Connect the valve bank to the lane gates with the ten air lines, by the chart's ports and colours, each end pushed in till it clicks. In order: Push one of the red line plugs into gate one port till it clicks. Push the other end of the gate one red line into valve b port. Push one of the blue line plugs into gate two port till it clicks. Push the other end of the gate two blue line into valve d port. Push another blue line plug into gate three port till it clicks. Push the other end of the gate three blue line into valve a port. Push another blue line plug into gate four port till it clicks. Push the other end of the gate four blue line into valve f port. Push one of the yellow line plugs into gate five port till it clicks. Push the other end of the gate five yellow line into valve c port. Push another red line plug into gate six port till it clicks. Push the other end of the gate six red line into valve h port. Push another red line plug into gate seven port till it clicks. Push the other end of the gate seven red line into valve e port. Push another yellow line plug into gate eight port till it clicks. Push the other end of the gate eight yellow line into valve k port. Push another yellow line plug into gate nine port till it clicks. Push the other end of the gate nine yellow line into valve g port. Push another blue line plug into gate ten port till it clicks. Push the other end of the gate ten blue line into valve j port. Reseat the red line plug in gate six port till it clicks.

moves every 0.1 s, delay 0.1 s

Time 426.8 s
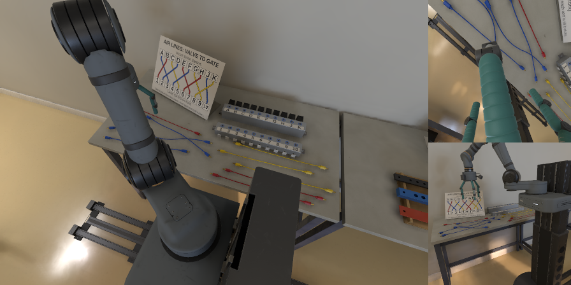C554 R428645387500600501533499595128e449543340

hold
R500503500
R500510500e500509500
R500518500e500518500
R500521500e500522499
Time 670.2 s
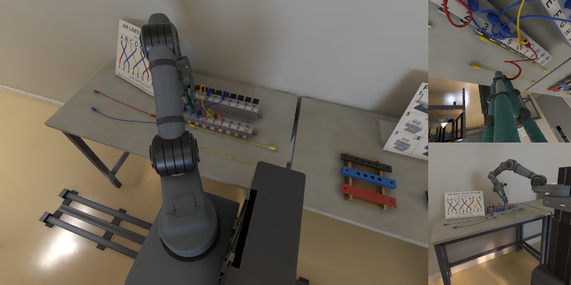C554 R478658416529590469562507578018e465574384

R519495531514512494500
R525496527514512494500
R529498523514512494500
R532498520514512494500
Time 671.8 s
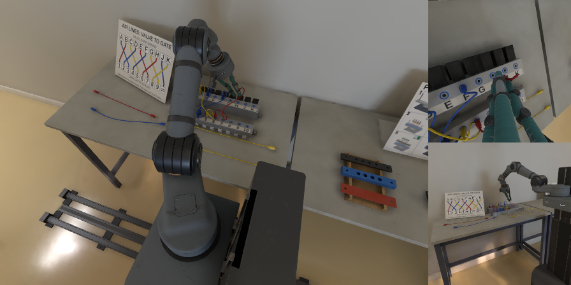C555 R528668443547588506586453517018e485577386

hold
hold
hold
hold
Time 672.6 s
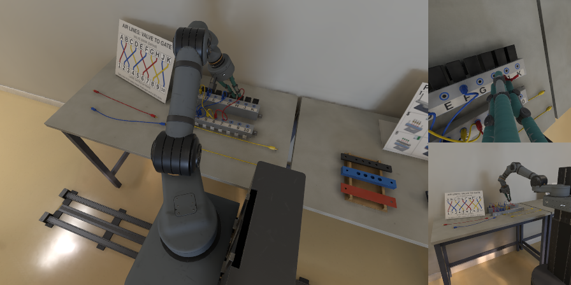C555 R528668443547588507586453517018e485577386

hold
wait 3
R499507499499501498500
R499513498498502497500
R499512499498501498500
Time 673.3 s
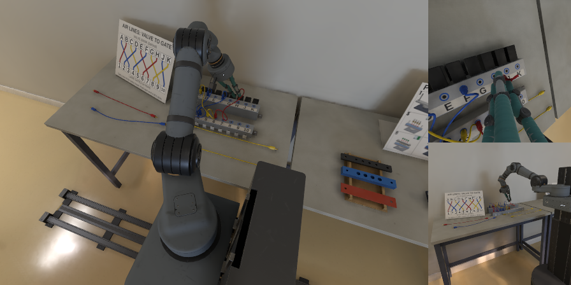C554 R527670443548587505586451517018e484580388

R499508500
R500506500
R501506500
R501506500
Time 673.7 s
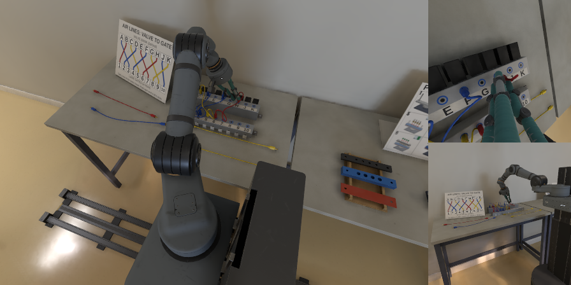C554 R527673443550587504585450517018e484582389

R500507499
hold
hold
hold
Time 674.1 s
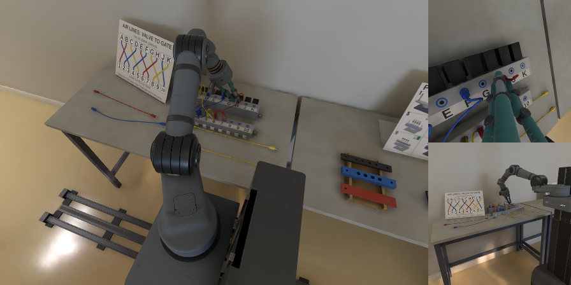C554 R528675443550587504585450517018e484583389

R500501499499500507510
R501499499498500514504
R502498500498500518500
R502498501499500518500
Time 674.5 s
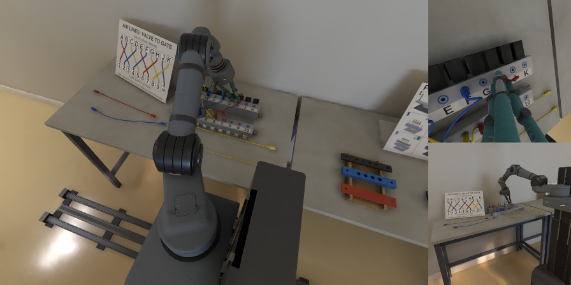C555 R528674442538592503591462518022e492582388

R503500501499499518500
R505501501498499518500
R507502501498500518500
R507502502499500517500
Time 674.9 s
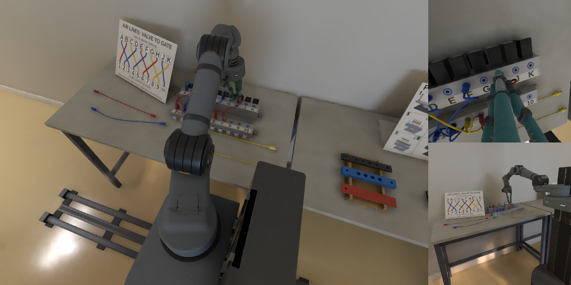C554 R530674443513599500597487519022e507586389

R504501501500499511500
hold
hold
R499500500500500500478
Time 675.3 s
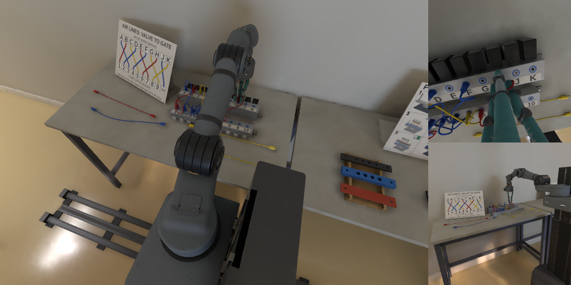C554 R531675443501600500598499519022e512590389

hold
hold
hold
hold
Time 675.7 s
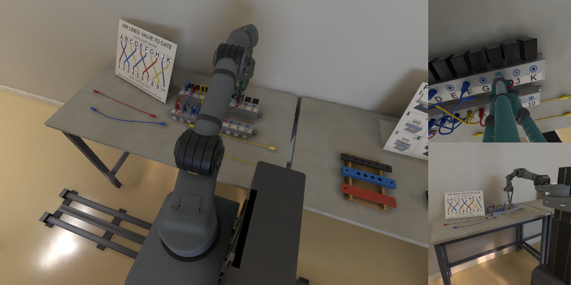C554 R531675443501600500598500519014e512590389

hold
R500501500
R500504500
R500507500
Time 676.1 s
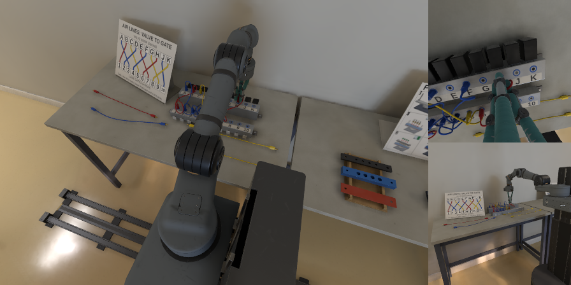C554 R531675443501600500598499519012e512590389

R500511500
R500513500
R500514500
R500512500
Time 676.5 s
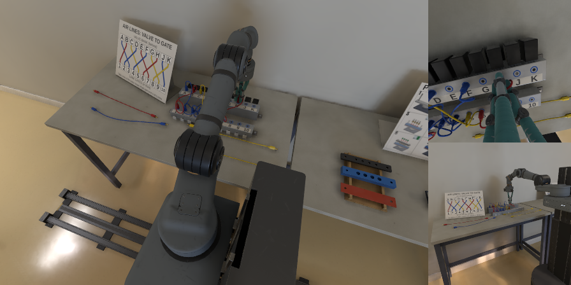C554 R531677444501600500598499519012e512591389

R500512500
hold
R500507500
R499503500
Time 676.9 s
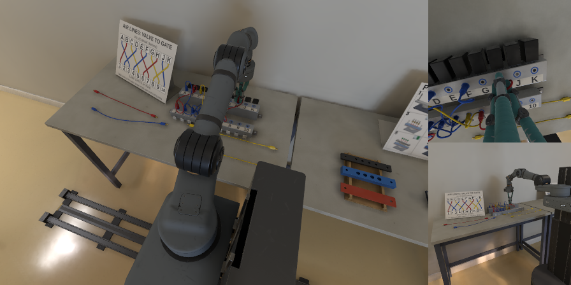C554 R531677444501600500598499519012e512591390

R499501500
R499499500
hold
hold
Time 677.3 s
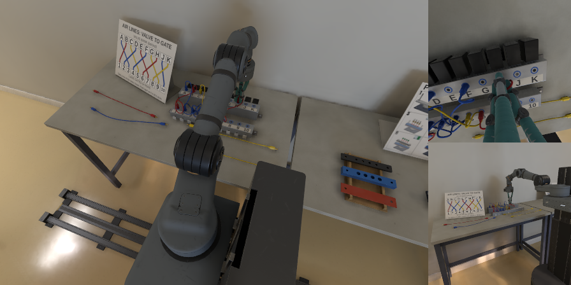C555 R531676443501600500598499519012e512590389

R500499500500500501515
hold
R499500500500500500500
R500501500
hold
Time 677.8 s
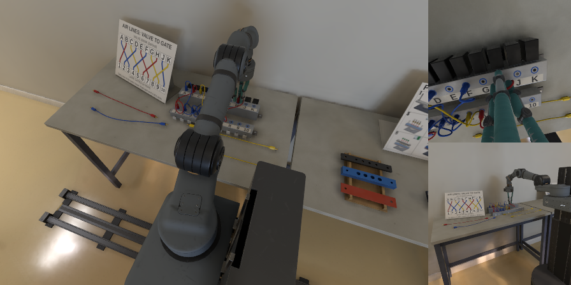C554 R531676443500600500598500520027e512591389

hold
R500492498500500500503
R499477496
R496466489
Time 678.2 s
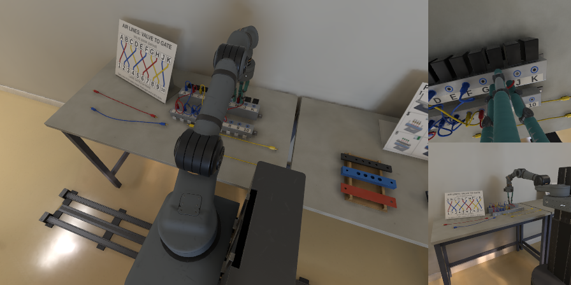C555 R531674442500600500598500519028e512587388

R493463479
R489468470
R486475462
R485483457
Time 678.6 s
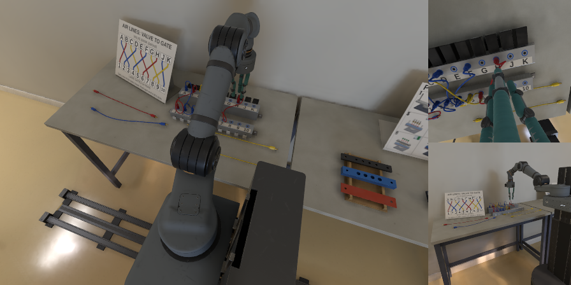C555 R527659432500600501598499520030e506567377

R485489455
R485494454
R485499453
R484502453
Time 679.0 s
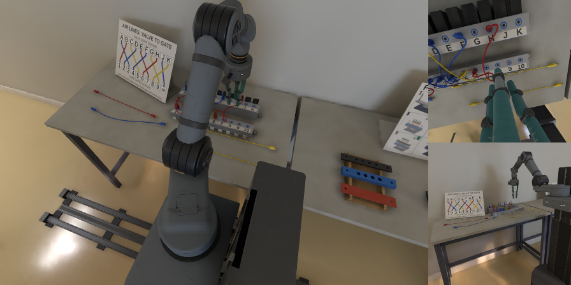C554 R521655413501600501598499520030e499552363

R484505453
R485508455
R486511457
R490510469
